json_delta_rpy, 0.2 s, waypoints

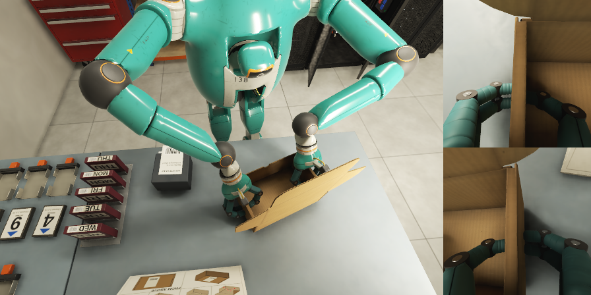R 518 -142 27, 43 20 -88, 18 -97 -14, 17, tips 0 -18 127, 12 16 130, -12 16 130. L 492 90 19, 44 11 -89, 14 -99 -6, 4, tips 0 14 129, 12 -7 130, -12 -6 130. Base. Camera 690 -252 717, -52 12 -85, 27 96 -3

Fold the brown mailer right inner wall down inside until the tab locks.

{"right": {"position": {"x": 3.0, "y": 4.4, "z": -0.4}, "rotation": {"roll": 3.9, "pitch": 0.7, "yaw": 3.7}, "grip": 0.00, "thumb": {"thumb_x": 0.0, "thumb_y": 8.8, "thumb_z": -3.8}, "index": {"index_x": 0.0, "index_y": -15.8, "index_z": -8.3}, "middle": {"middle_x": 0.0, "middle_y": -15.8, "middle_z": -9.2}}, "left": {"position": {"x": -0.5, "y": 4.0, "z": -10.1}, "rotation": {"roll": 0.4, "pitch": -0.6, "yaw": -0.2}, "grip": 0.00, "thumb": {"thumb_x": 0.0, "thumb_y": -13.1, "thumb_z": -7.8}, "index": {"index_x": 0.0, "index_y": 10.5, "index_z": -5.9}, "middle": {"middle_x": 0.0, "middle_y": 9.3, "middle_z": -5.5}}, "base": {"forward": 0.0, "left": -0.1, "turn_left": 0.0}}
